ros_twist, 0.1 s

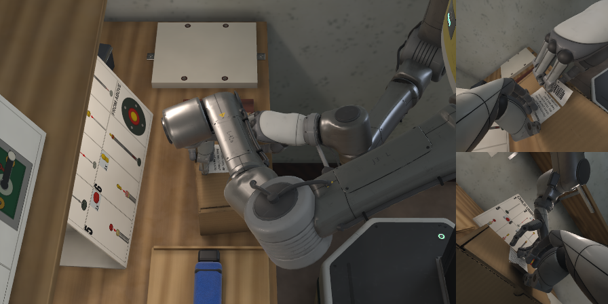R 484 -38 839, 55 -27 -79, 83 1 56, 20, tips 15 31 134, 25 67 136, 6 67 135, -12 67 131. L 566 -9 825, -4 12 -99, 1 99 12, 23, tips 16 -32 134, 25 -71 136, 7 -72 136, -12 -70 131. Base. Camera 500 921 1993, 1 -63 -77, -100 -1 -1

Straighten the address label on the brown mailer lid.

right_twist: {linear: {x: -0.040, y: -0.026, z: 0.010}, angular: {x: 0.00, y: 0.00, z: 0.00}}
right_gripper: {position: 0.021}
right_thumb: {thumb_x: 0.000, thumb_y: 0.000, thumb_z: 0.000}
right_index: {index_x: 0.000, index_y: 0.000, index_z: 0.000}
right_middle: {middle_x: 0.000, middle_y: 0.000, middle_z: 0.000}
right_ring: {ring_x: 0.000, ring_y: 0.000, ring_z: 0.000}
left_twist: {linear: {x: 0.000, y: 0.000, z: 0.000}, angular: {x: 0.00, y: 0.00, z: 0.00}}
left_gripper: {position: 0.030}
left_thumb: {thumb_x: 0.000, thumb_y: 0.000, thumb_z: 0.000}
left_index: {index_x: 0.000, index_y: 0.000, index_z: 0.000}
left_middle: {middle_x: 0.000, middle_y: 0.000, middle_z: 0.000}
left_ring: {ring_x: 0.000, ring_y: 0.000, ring_z: 0.000}
cmd_vel: {linear: {x: 0.000, y: 0.000}, angular: {z: 0.00}}
